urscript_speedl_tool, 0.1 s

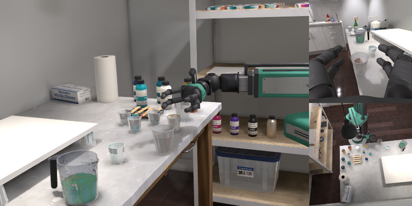R 55 357 1328, -62 9 -78, -78 0 62, 80, tips 18 -48 147, 18 48 147, -18 48 147, -18 -48 147. Camera 511, -1 26 97, 100 5 0

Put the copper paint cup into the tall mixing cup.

speedl(in_tool([0.001, -0.008, -0.073, 0.00, 0.00, 0.00]), a=5)
rq_move(84)
set_thumb([0.000, 0.000, 0.000])
set_index([0.000, 0.000, 0.000])
set_middle([0.000, 0.013, 0.001])
set_ring([0.000, 0.000, 0.000])
